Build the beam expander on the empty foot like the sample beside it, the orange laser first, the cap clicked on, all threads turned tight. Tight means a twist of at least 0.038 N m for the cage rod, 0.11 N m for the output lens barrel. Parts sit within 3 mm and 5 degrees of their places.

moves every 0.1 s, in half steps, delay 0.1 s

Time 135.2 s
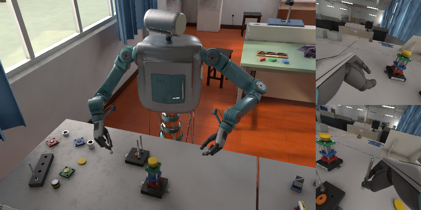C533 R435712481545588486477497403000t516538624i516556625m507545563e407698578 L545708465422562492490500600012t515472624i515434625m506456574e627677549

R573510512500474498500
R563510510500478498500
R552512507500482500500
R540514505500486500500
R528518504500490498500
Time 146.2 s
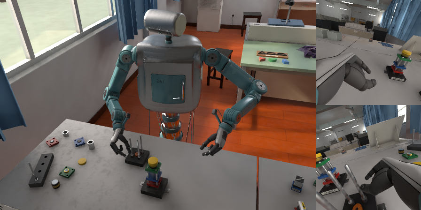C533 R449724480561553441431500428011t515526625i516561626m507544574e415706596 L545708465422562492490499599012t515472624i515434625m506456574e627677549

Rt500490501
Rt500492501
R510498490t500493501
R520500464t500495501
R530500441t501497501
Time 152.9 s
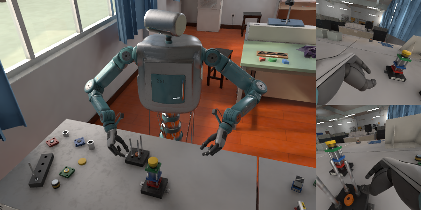C533 R448725482568568474465499406012t515528625i516565626m507544574e390682581 L545708465422562492490499599012t515472624i515434625m506456574e627677549

R501502494505466515500
R503502495503466515500
R505502495502466517500
R503502495502466517500
R505502495500466516500
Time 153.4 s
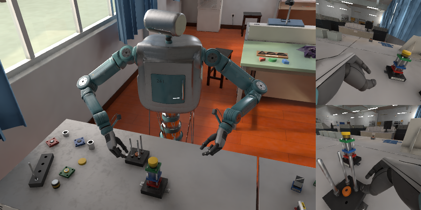C533 R448726482561579497495500400012t515528625i516565626m507544574e388673570 L545708465422562492490500599012t515472624i515434625m506456574e627677549

R507502495498464516500
R507502495498464516500
R505502495497466516500
R507502497497466516500
R507502497495466515500
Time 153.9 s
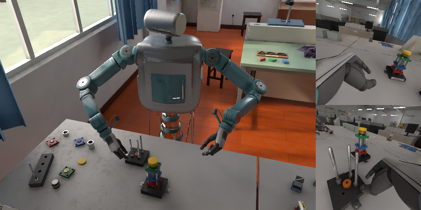C533 R449727481548587513526500403012t515528625i516565626m507544574e391672562 L545708465422562492490500599012t515472624i515434625m506456574e627677549

R505502497495468515500
R505504497495472513500
R504502499496478509500
R502502500497486505500
R500502500497492503500
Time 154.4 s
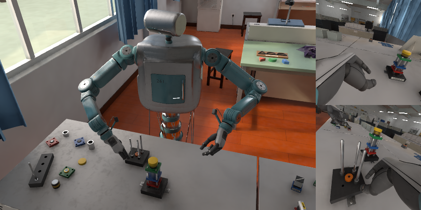C533 R450728481534592519549500413012t515528625i516565626m507544574e394672557 L545708465422562492490500599012t515472624i515434625m506456574e627677549

hold
hold
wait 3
R505504503
R509508506500498502500
R514512509
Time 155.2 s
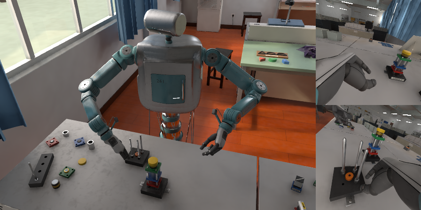C533 R450728481533593519552500414012t515528625i516565626m507544574e395672557 L545708465422562492490500600012t515472624i515434625m506456574e627677549

R516512510
R516508510
R514504509
R512502509
R511502507e497494497
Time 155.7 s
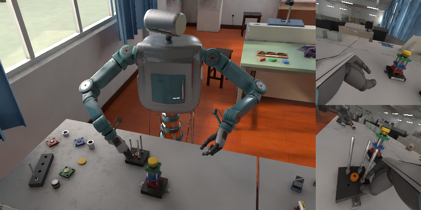C533 R454731484532593519552500415012t515528625i516565626m507544574e395674558 L545708465422562492490500600012t515472624i515434625m506456574e627677549

R507502504e498494498
hold
hold
Rt500503500i500497500
Rt500505500i500495500
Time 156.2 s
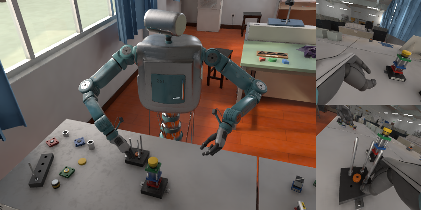C533 R456731484532593519552500415011t515528625i516565626m507544574e395673558 L545708465422562492490500600012t515472624i515434625m506456574e627677549

Ri500494500
Rt499505500i500494500
Rt500505500i501494500
Rt500503500i500499500
Rt501511496i502488495m500500499
Rt502523490i504477489m500500497
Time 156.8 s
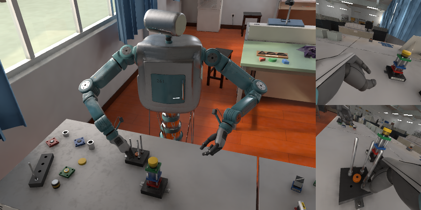C533 R456731484532593519552500415003t515533625i516559626m507544574e395673558 L545708465422562492490500600012t515472624i515434625m506456574e627677549

Rt504531485i507468483
R500498500500504500500i506470484m500500497
R500498502500508500500i506470484m500500497
R500498502500516500500m500500497
R498498502500522500500m500500497
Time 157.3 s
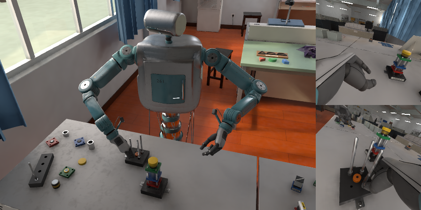C533 R456731484532593518549500413000t515535624i516557625m507544570e394673558 L545708465422562492490499600012t515472624i515434625m506456574e627677549

R498498502502528500500
R498500502502532500500m500500497
R498500502500536500500
R497500503500536500500
R497500503500536500500t507529487m500500497
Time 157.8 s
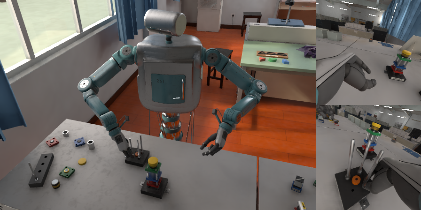C533 R456731485536593508520501402000t512536623i516558625m507544566e392673563 L545708465422562492490500600012t515472624i515434625m506456574e627677549

R497500503500536500500
R497500503500538500500
R497500503500536500500
R498498502500532500500t510529487m500501499
R498498502500528500500
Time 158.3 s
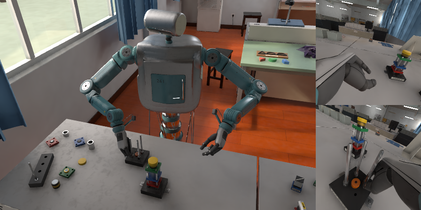C533 R456731485537593496488500401000t510536623i516557625m507544563e393679567 L545708465422562492490499599012t515472624i515434625m506456574e627677549

R498500502500520500500
R498500502500512502500
R496498501500506502500
Rt513528487i506470485
hold
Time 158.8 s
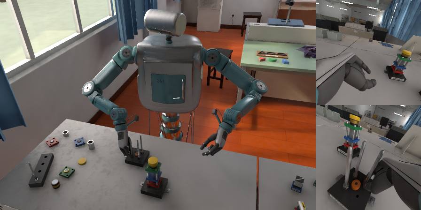C533 R456731485536593492478500402000t510537623i516558626m507545562e395682568 L545708465422562492490499599012t515472624i515434625m506456574e627677549

hold
Rt507515495i502484494
Rt499500500i500500499
Rt500499500i500501500
Rt500498500i500501500
Rt500498500i500502500
R502502500t500497500i500502500
Rt502495500i499505499m500499504
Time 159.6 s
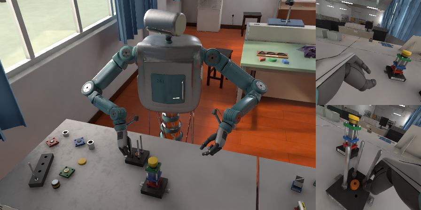C533 R455731485536593492478500402004t510534623i516560626m507545562e394681568 L545708465422562493490500600012t515472624i515434625m506456574e627677549

Rt504496501
Rt504497501i499503500m499499508
Rt503499501m499500505
Rt502499500
Rm500500502
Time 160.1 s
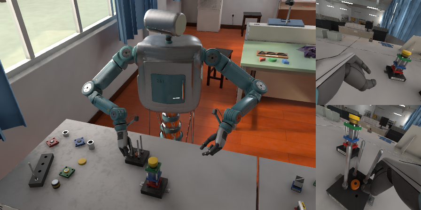C533 R455731485536593492478500402010t514529624i515565626m506544570e395682568 L545708465422562492490500600012t515472624i515434625m506456574e627677549

R498498500500498500500t501499500i500501500m500500502
R494494499500496500500m500500502
R486490499500490500500m500500502
R477486501500480500500m500500502
R471482502500476500500i500499500m500500502e469458501
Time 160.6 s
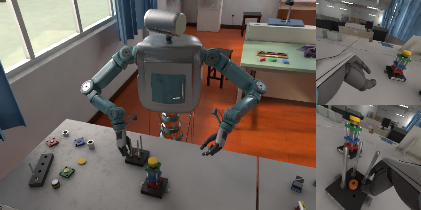C533 R453729485536593495486500401012t515528624i515566626m506543572e392678568 L545708465422562492490500600012t515472624i515434625m506456574e627677549

R469482501500476500500m500500502
R473484500500480498500
R484488500500486498500
R492494500500492500500
R496498499
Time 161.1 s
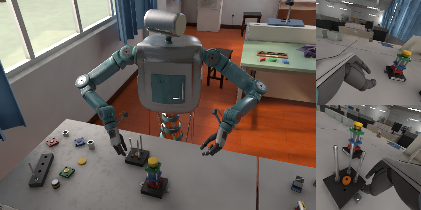C533 R447725486537593501502500400012t515528624i515566626m506543574e387671569 L545708465422562492490500600012t515472624i515434625m506456574e627677549

hold
hold
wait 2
B499497501
B498487506
B496474512
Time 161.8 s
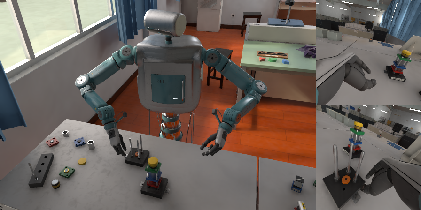C533 R446725486537593501503500400012t515528624i515566626m506543574e385671569 L544708466422562492489499599012t515472624i515434625m506456574e626677550

L496498501498500500500 B494462517
B493451521
B492444524
B492439527
R498500502 B491439527
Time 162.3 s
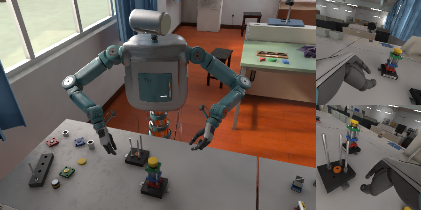C533 R430725488537593504511500401012t515528624i515566626m506543574e362671566 L529708477423562485481500598012t515472624i515434625m506456574e604677568

B492441526
B493447524
B494455520
B495466515
B496478510
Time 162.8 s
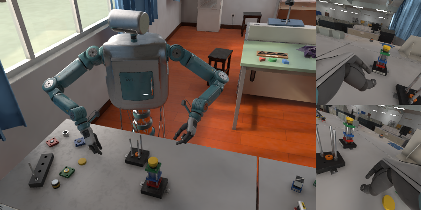C533 R412725489537593507519500402012t515528624i515566626m506543574e339671561 L512708486424562479473500596012t515472624i515434625m506456574e580677583

hold
hold
hold
hold
hold
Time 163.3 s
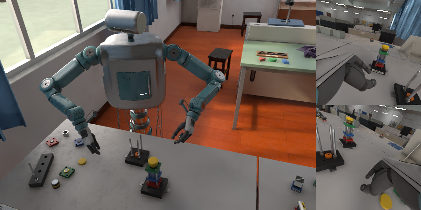C533 R412725489536593507520500402012t515528624i515566626m506543574e338671561 L512708487424562478472500596012t515472624i515434625m506456574e578677584

hold
hold
R491500502500502500500t500499500i500501500 L506500501500498500500
R477500503500506500500 L514500501500494500500
R458500505500510498500 L530500503500488500500
